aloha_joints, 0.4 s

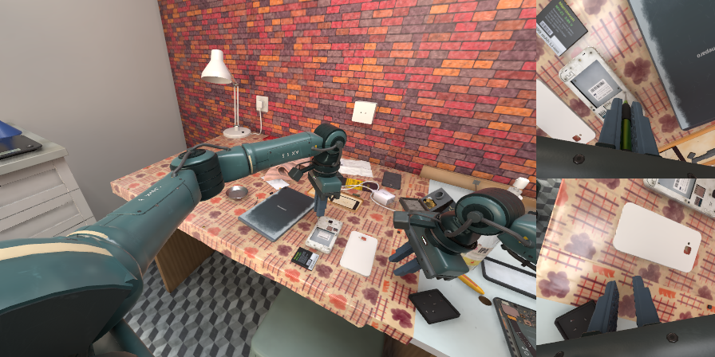R joints 78 20 -78 83 -98 76 -66, 524 3 52, 10 34 -94, 79 54 28, 18. L joints 83 30 -77 66 -99 95 168, 585 215 66, 0 -1 -100, 72 69 0, 11. Torso joints 253. Base. Head 35 30. Camera 103 52 455, 71 49 -51, 57 -82 0
[1.448, 0.528, -1.352, 1.147, -1.729, 1.663, 2.932, 0.10, 1.355, 0.357, -1.358, 1.456, -1.712, 1.326, -1.145, 0.17, 0.253, 0.000, 0.000, 0.000, 0.611, 0.532]

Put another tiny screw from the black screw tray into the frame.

[1.448, 0.528, -1.353, 1.147, -1.729, 1.663, 2.929, 0.00, 1.429, 0.350, -1.421, 1.427, -1.670, 1.508, -1.374, 0.17, 0.253, 0.000, 0.000, 0.000, 0.610, 0.532]
